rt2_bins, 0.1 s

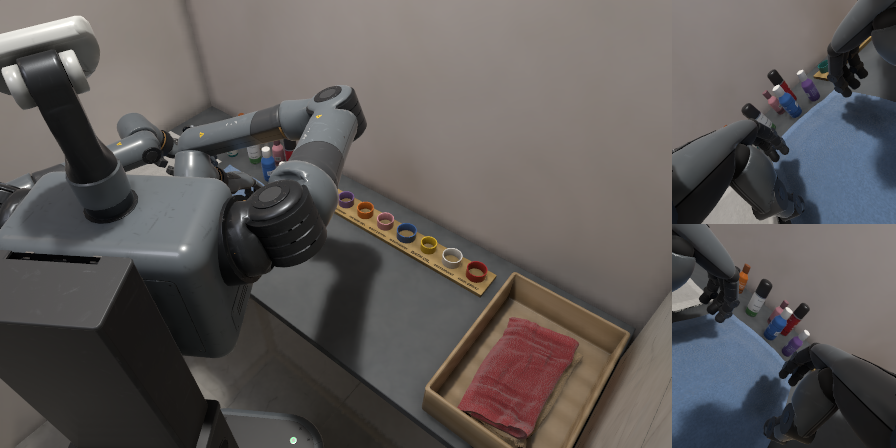R 477 8 70, 1 -1 -100, 85 -52 2, 57, tips 17 10 124, 27 84 125, 6 84 125, -16 84 121. L 579 144 69, 1 -1 -100, -73 68 -1, 58, tips 17 -9 124, 27 -84 125, 6 -84 125, -16 -84 121. Base. Camera -386 -363 933, 68 11 -72, 11 -99 -4

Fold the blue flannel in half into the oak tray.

0 128 128 122 128 128 128 103 128 128 128 128 128 128 128 128 128 128 128 128 128 128 122 128 128 128 100 128 128 128 128 128 128 128 128 128 128 128 128 128 128 128
